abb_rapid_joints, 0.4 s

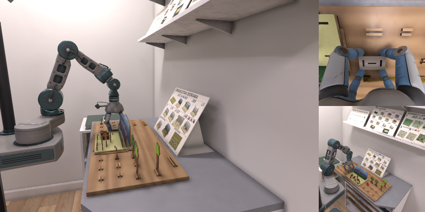R joints -61 64 14 122 0 44 -38, 464 132 35, 0 0 -100, 81 58 0, 66, tips 0 -42 158, 42 0 158, 0 43 158, -43 0 158. Torso joints 571. Base. Camera 200 -1030 410, 42 88 -20, 90 -43 1
MoveAbsJ [-61.5,63.8,14.3,121.7,0.1,44.0,-38.2], vmax, fine, tool0;
g_MoveTo 65.6;
Set_thumb [0.0,-42.1,157.6];
Set_index [42.4,0.0,157.8];
Set_middle [0.0,42.6,157.9];
Set_ring [-42.5,0.0,157.9];
Set_torso [570.6];
Set_base [0.0,0.0,0.0];

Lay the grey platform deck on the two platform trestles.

MoveAbsJ [-61.4,63.7,13.3,121.4,0.1,45.3,-38.2], vmax, fine, tool0;
g_MoveTo 48.1;
Set_thumb [0.0,-33.4,154.8];
Set_index [28.8,0.0,154.0];
Set_middle [0.0,29.0,154.0];
Set_ring [-28.9,0.0,153.9];
